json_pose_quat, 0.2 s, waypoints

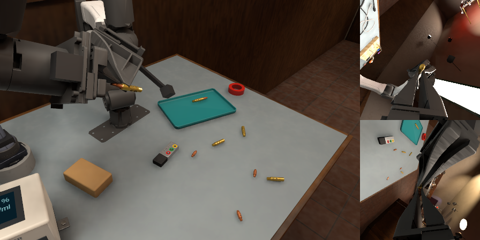R 286 113 307, 28 86 -42, -38 50 78, 7. L 285 142 294, 59 -79 15, 34 41 85, 9. Camera 584 -111 527, -46 64 -62, 79 62 5
{"right": {"position": [0.286, 0.113, 0.307], "rotation": [0.224, -0.093, 0.837, 0.490], "gripper": 0.007}, "left": {"position": [0.285, 0.142, 0.294], "rotation": [0.756, 0.543, 0.362, 0.038], "gripper": 0.009}}

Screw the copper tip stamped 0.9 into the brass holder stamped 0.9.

{"right": {"rotation": [0.119, 0.093, 0.853, 0.500], "gripper": 0.003}, "left": {"rotation": [0.754, 0.544, 0.366, 0.037], "gripper": 0.004}}
